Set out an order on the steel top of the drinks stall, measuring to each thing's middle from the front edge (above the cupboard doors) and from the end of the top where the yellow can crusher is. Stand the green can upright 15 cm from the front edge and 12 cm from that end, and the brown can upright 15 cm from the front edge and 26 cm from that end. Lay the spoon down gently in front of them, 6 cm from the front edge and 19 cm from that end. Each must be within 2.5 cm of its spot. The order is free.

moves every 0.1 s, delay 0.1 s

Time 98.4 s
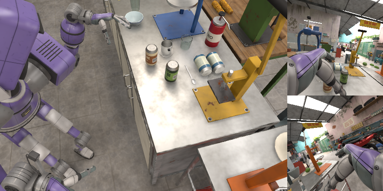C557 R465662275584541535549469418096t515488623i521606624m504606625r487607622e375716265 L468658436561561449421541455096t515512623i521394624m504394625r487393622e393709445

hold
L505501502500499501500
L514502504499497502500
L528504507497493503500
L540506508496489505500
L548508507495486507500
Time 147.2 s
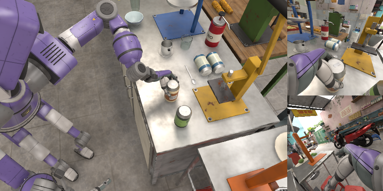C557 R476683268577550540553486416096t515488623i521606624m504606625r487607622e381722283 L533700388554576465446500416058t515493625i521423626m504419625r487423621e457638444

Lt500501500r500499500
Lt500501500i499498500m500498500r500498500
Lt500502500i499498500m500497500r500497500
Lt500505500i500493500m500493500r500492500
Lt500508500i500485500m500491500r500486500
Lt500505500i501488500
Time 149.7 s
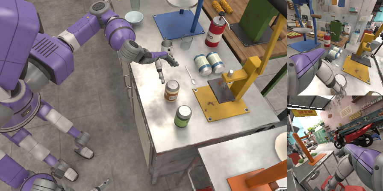C557 R476683268577550540553486416096t515488623i521606624m504606625r487607622e381723283 L526674393554576465446499416096t515512623i521394624m504394625r488393622e449645453

Li495500500m501554477r500549490
Li495500500m502554460r502563461
Lm502533455r502545449
Lm502511470r502520459
hold
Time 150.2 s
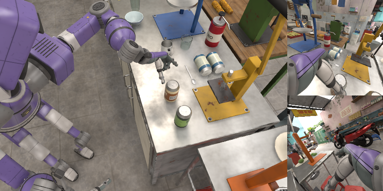C557 R476683268577550540553486416096t515488623i521606624m504606625r487607622e381723283 L526674393554576465446499416072t515512623i515394624m506455582r489459580e449645453

Lm500501496r501501493
Lr500499495
Lr500499496
hold
hold
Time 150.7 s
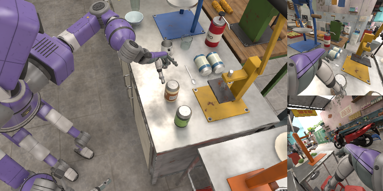C557 R476683268577550540553486416096t515488623i521606624m504606625r487607622e381723283 L526674393554576465446499416072t515512623i515394624m506457575r490460566e449645453

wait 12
L507503507502504502500
L515506514505508503500
L522509521507512505500
L525510523508514506500
L526511524509516506500
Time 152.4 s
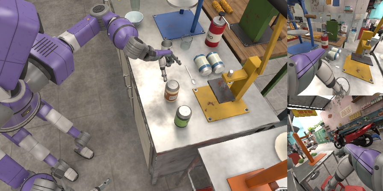C557 R476683268577550540553486416096t515488623i521606624m504606625r487607622e381723283 L532677399545582464435502424072t515512623i515394624m506457574r490460566e447652455

L524510523509516506500
L524510522509516506500
L524510521509516506500
L523512521510516506500
L522515520510516506500
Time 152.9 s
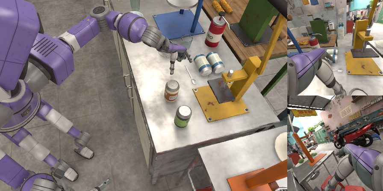C557 R476683268577550540553485416096t515488623i521606624m504606625r487607622e381723283 L544683411524592468416504446072t515512623i515394624m506457574r490460566e449647454

L519521517510516506500
L516527514509516506500
L510528508507513505500
L505524503506509504500
L502515500503505502500
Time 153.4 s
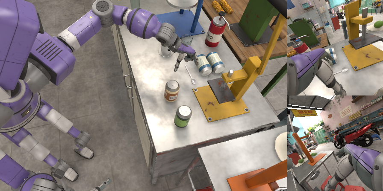C557 R476683268577550540553486416096t515488623i521606624m504606625r487607622e381723283 L551695418507597478405500470072t515512623i515394624m506457574r490460566e454639447

L501505500501502500500
hold
hold
hold
hold
hold
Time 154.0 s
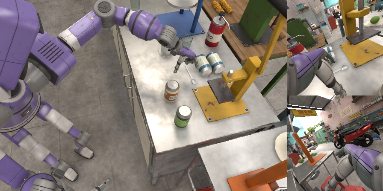C557 R476683268577550540553486416096t515488623i521606624m504606625r487607622e381723283 L552697418506598480404500473072t515512623i515394624m506457574r490460566e455639447

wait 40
L500508500
L499516500
L499524500
L500528500
L500528500
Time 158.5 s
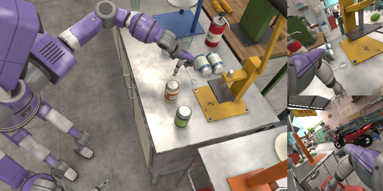C557 R476683268577550540553486416096t515488623i521606624m504606625r487607622e381723283 L551706418506598480404500473072t515512623i515394624m506457574r490460566e456640446

L500526501
L500521501
L500515500
L500508499
hold
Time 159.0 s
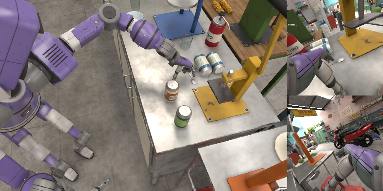C557 R476683268577550540553486416096t515488623i521606624m504606625r487607622e381722283 L551716418506598480404500473072t515512623i515394624m506457574r490460566e458642444

hold
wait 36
L500501500
hold
L500502500
hold
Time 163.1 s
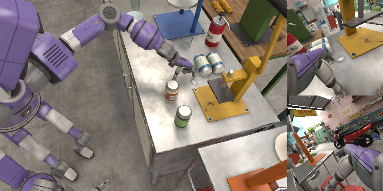C557 R476683268577550540553486416096t515488623i521606624m504606625r487607622e381723283 L551716418506598480404500473072t515512623i515394624m506457574r490460566e459642444

L500502501
L500500500
hold
L500500500
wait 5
Lt499500499
hold
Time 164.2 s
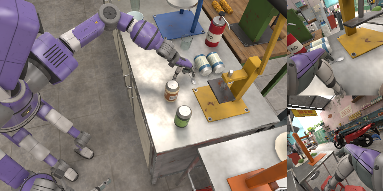C557 R476683268577550540553486416096t515488623i521606624m504606625r487607622e381723283 L551716418506598480404500473072t515512623i515394624m506457574r490460566e459642444

L500499500t499499499
L499499500t500499501
L498499500t501500501
L496500499
L495500498
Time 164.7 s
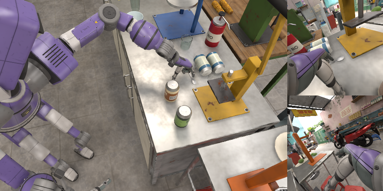C557 R476683268577550540553486416096t515488623i521606624m504606625r487607622e381723283 L551716418506598480404500473072t515512623i515394624m506457574r490460566e458642445

L493500498
L491500498
L490500498
L490500497
L490500497
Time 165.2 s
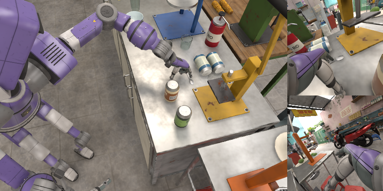C557 R476683268577550540553486416096t515488623i521606624m504606625r487607622e381723283 L546716417506598480404500473072t515512623i515394623m506457574r490460566e454644449

L491500497
L493500498
L496501498
L498499499
L499495500
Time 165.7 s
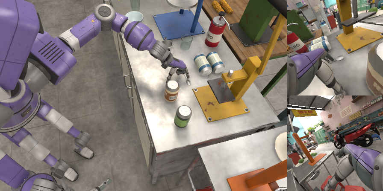C557 R476683268577550540553486416096t515488623i521606624m504606625r487607622e381723283 L543716416506598480404500473072t515512623i515394623m506457574r490460566e452647451

L500493500t500490501i500506502
L501493500t500485501
L503496500t500485498
L506498501t500488492
L508500501t500487484
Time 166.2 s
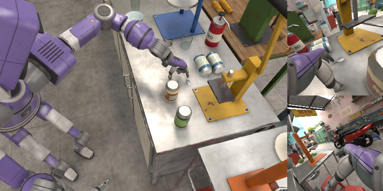C557 R476683268577550540553486416096t515488623i521606624m504606625r487607622e381723283 L544713416506598480404500473052t516495622i515400625m506457574r490460566e452646451

L509499501t501490485
L509500501t501489490
L511500501t502490496
L512500501
L512500500t500495499
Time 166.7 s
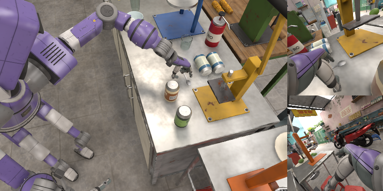C557 R476683268577550540553486416096t515488623i521606624m504606625r487607622e381723283 L549713416506598480404500473035t517478607i515400625m506457574r490460566e457641446

L511500501
L510500501t500498500
L510500501t501497500
L509499500
L506500500t500499500
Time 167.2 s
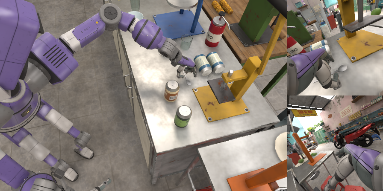C557 R476683268577550540553486416096t515488623i521606624m504606625r487607622e381723283 L555713417506598480404500473031t518474607i515400625m506457574r490460566e461640441

L504500501t499503500i500503501
L502500501t499500498i500515502m500500498r500500498
Lt500499500i500505500m501500500r501500500
L500501500i500506498r500500501
L500502500i499503492m500500501r500500501
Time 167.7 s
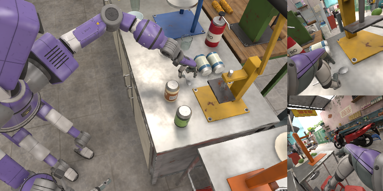C557 R476683268577550540553486416096t515488623i521606624m504606625r487607622e381723283 L556713417506598480404500473026t517474606i515409626m507457574r490460566e462640440

L500504500i500509488
L500507500i501511483
L500508500i502510488
L500508500t499505500i501510493
L500507500i501510499
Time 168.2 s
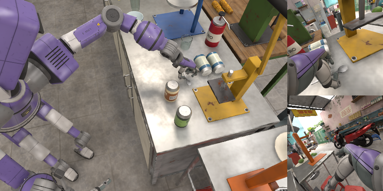C557 R476683268577550540553486416096t515488623i521606624m504606625r487607622e381723283 L556716417506598480404500473018t517474607i517425608m506457574r490460566e462641439

L500506500t499506500i500503499
L501503500t500495498i501507497m500500498r500500498
Lt500499500i500502500m500499500r500500499
Lt501496500i500504501r500500501
Lt501498501m500500501r500500501
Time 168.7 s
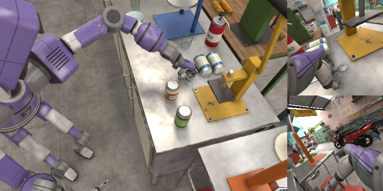C557 R476683268577550540553486416096t515488623i521606624m504606625r487607622e381723283 L556718417506598480404500473016t517475606i517432607m506456574r490460565e463641439

Lt501497500i500502500
Lt500498499i501504498
Lt500499500i500501500
L500501500t500499499i500503499
Lt501494498i501506498m500500497r500500497
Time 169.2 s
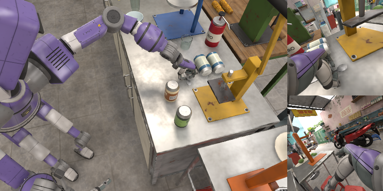C557 R476683268577550540553486416096t515488623i521606624m504606625r487607622e381723283 L556718417506598480404500473011t517472606i518435607m506457574r490460566e463641439

L500502500t500500501i500499500m500500501r500500501
Lt500501501m500500501r500500501
L500501500
L500501500
L500502500
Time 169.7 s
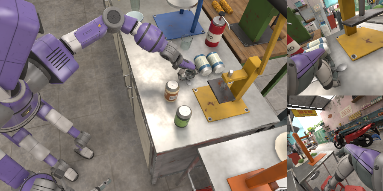C557 R476683268577550540553486416096t515488623i521606624m504606625r487607622e381723283 L556719417506598480404500473011t517472606i518434607m506457574r490460566e463641439

hold
L500501500
Lt500495500i500504500
hold
Li500505500
Li500505500
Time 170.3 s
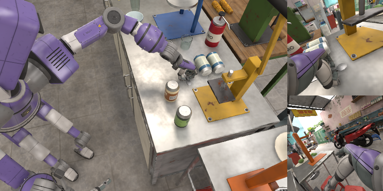C557 R476683268577550540553486416096t515488623i521606624m504606625r487607622e381723283 L556719417506598480404500473006t517468606i518437608m506457574r490460566e463641438

Lt500499500
Lt500499500i500505500
Lt500498500i501505500
Lt500497500i501505500
Lt500497500i501505500
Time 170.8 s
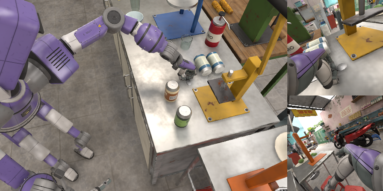C557 R476683268577550540553486416096t515488623i521606624m504606625r487607622e381723283 L556719417506598480404500473000t517465606i519444608m506457574r490460566e463641438

Lt500497500i500504500
L500501500t500497500i500503500
Lt500497500
Lt500500499i500501499
Lt501498498i501503498m500500499r500500498
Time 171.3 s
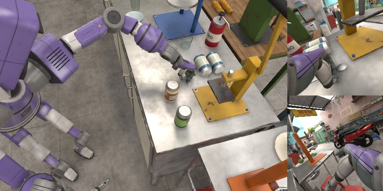C557 R476682268577550540553486416096t515488623i521606624m504606625r487607622e381723283 L556719417506598480404500473000t517462607i519448608m506457574r490460566e463641438

Lt501495497i501505497m500500497r500500497
L500501500t501496498i501504498
Lt500498499i500502499m500500497r500500497
L500500500t500500499i499500500
Lt500504502i499494501m500500501r500500501
Lt499508500i498487501m500500502r500500503
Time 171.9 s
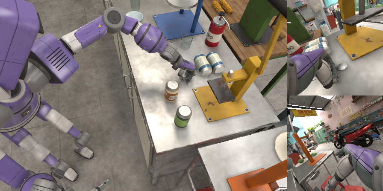C557 R476683268577550540553486416096t515488623i521606624m504606625r487607622e381723283 L556720417506598480404500473000t518462606i519449607m506457571r490460562e463641438

Lt500509502i498486501r500500504
Lt500507501i499487500m500500502
Lt500504500i499493500m500500502
Li500498500
hold
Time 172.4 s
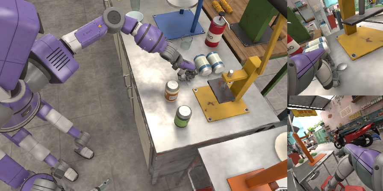C557 R476683268577550540553486416096t515488623i521606624m504606625r487607622e381723283 L556720417506598480404500473012t517472606i518433608m506457574r490460566e463642438

hold
Li500501500
hold
hold
L501500500
L503501500501502500500
L503501500
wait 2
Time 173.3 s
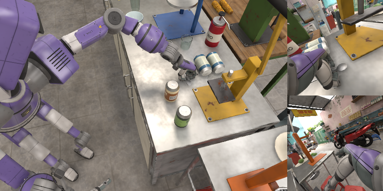C557 R476683268577550540553486416096t515488623i521606624m504606625r487607622e381723283 L557720417505598481403500474012t517472606i518434608m506457574r490460566e464642438

hold
hold
L500501500
L500502500
hold
L500502500
hold
Lt500495500i500505500
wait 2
L501502501i501505500
Li501505500
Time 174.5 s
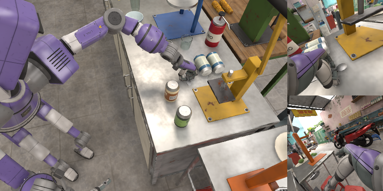C557 R476683268577550540553486416096t515488623i521606624m504606625r487607622e381723283 L557720417505598480403500474005t518468606i518438608m506457574r490460566e464642437

Lt500499500
Lt500498500i500505500
Lt500497501i500505501
Lt500496501
L499502500i501504500
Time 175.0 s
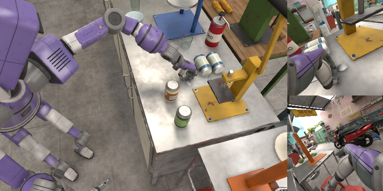C557 R476682268577550540553486416096t515488623i521606624m504606625r487607622e381722283 L557720417506598480403500474000t518465606i519446608m506457574r490460566e464642437

Lt500500499i500501499
Lt500498498i501504497m500500498r500500498
L500502500t500495497i501506496m500500497r500500497
Lm500500497
Lt501494497i501507496m500500497r500500497
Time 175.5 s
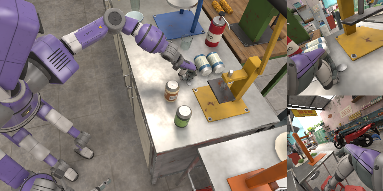C557 R476683268577550540553486416096t515488623i521606624m504606625r487607622e381723283 L557720417506598480403500474000t518465606i519446608m506457572r490460564e464642437

Lm500500497r500500497
Lm500500497
Lm500500497r500500497
hold
L500496500m500500497r500499497
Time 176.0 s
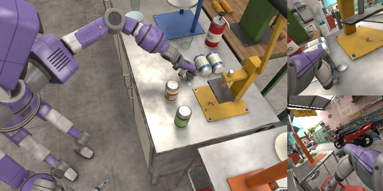C557 R476682268577550540553486416096t515488623i521606624m504606625r487607622e381723283 L557720417506598481403500474000t518465606i519446608m507457568r490460560e464642437

L498488500
L492480499m500500497r500499498
L482478498t500495498i501505498m500499498r500499498
L469483496499500501500t500497499i501503499r500499499
L456492495i501504498m500499501r500499500
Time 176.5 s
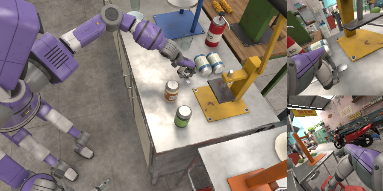C557 R476683268577550540553486416096t515488623i521606624m504606625r487607622e381722283 L552713417506598481403501474000t518465606i519446608m507456564r490458557e457641446

L448499490t501496498m500500501e457567541
L448501484t501495498i501505497e459583527
L448500484m500500499e463571514
L449499482t501494497i501506496r500499499
L451500478t500493497m500499498
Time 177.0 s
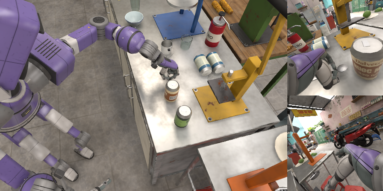C557 R476682268577550540553486416096t515488623i521606624m504606625r487607622e381722283 L527711410506598480403500474000t518465606i520447608m507456564r490457557e437673458

L453501472i500507496
L460501465
L468500457e514483499
L480500454e530459496
L492500460e538437492
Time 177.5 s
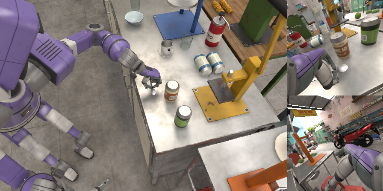C557 R476683269577550540553486416096t515488623i521606624m504606625r487607622e381723283 L507711393506598480403500474000t517465607i519447608m507455563r490457556e439671458

L500499466500500500500e541417482
L504500466e542414468
L511499460e543423451
L516502453t501492495e542445441
L521504454
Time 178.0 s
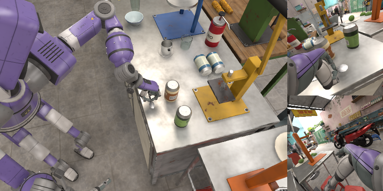C557 R476683269577550540553485416096t515488623i521606624m504606625r487607622e381723283 L509711373506598481403500474000t517465607i519447608m507455563r490457556e460633439

L520508460
L514515473
L508520485499500500500
L504519495
L502512499t501492496i501506497
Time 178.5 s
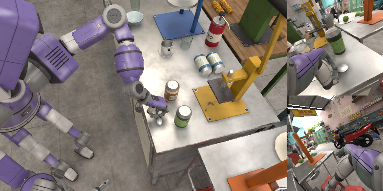C557 R476683268577550540553486416096t515488623i521606624m504606625r487607622e381722283 L516718358505598480403499474000t517466607i519447608m507455563r490457556e471631422

L500505501t501494497i501504498
Lt501495498i501503499m500501501r500501501
Li501503498m500501502
Lm500501503r500501502
Lt500497499m500500501r500500501
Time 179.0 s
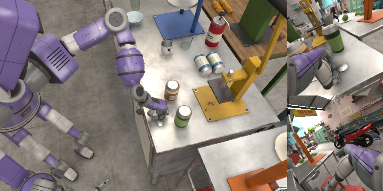C557 R476682268577550540553485416096t515488623i521606624m504606625r487607622e381722283 L516720358505598479403500474000t518465607i519447609m507456564r490457557e471631422

Lt500499500i500501500m500499499r500500499
Lt500501500i500499500r500499499
Lt500502500i500498500
Lt500503500i500497500m500500499
Lt500504501i500497500
Lt500508500i499489500m500501502r500501502
Lt499512500i498484500m500501506r500502505
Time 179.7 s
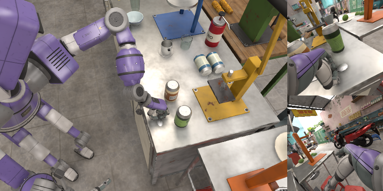C557 R476683268577550540553486416096t515488623i521606624m504606625r487607622e381722283 L516720358505598480403500474005t518469606i519442608m507455563r490457557e471632422

Lt499513500i498484499m500502508r500503507
Lt498510500i497488499m500501507r500502506
L500498500m500500506r500501505
L500490500t500498500i500503500
L500478500t499504501i499495501
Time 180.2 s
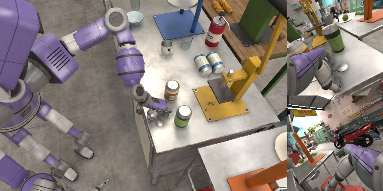C557 R476683268577550540553486416096t515488623i521606624m504606625r487607622e381722283 L516719359505598480403500474026t516482606i516426607m507457574r490460566e470631422

L497466501t499509509i499490509
L493459503t499513515i498483518
L489458507t497516516i499483516
L484459510t498518510i500487509
L479462512t503518503i501486500
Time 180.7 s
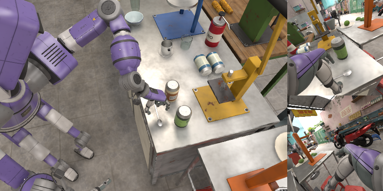C557 R476683268577550540553486416096t515488623i521606624m504606625r487607622e381722283 L512699361506598479403500474055t514500624i514404626m507456574r490460566e463624431

L477467513t502512499i501490498
L480475511
L485484508
L493492504
hold
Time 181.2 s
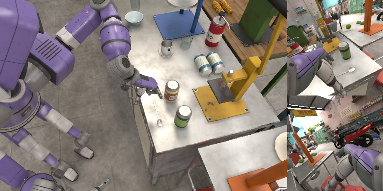C557 R476683268577550540553486416096t515488623i521606624m504606625r487607622e381722283 L503688366505598480403500474071t516512623i515397625m507456574r490460566e456625441

hold
L500500500
hold
hold
hold
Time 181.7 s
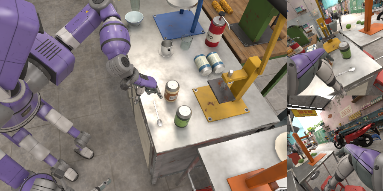C557 R476683268577550540553486416096t515488623i521606624m504606625r487607622e381722283 L503688366505598480403500474071t516512623i515397625m507456574r490460566e456625441

hold
hold
hold
hold
hold
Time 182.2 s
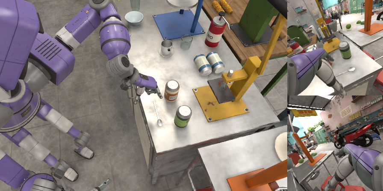C557 R476683268577550540553486416096t515488623i521606624m504606625r487607622e381722283 L503688366505598480403500474071t516512623i515397625m507456574r490460566e456625441

done
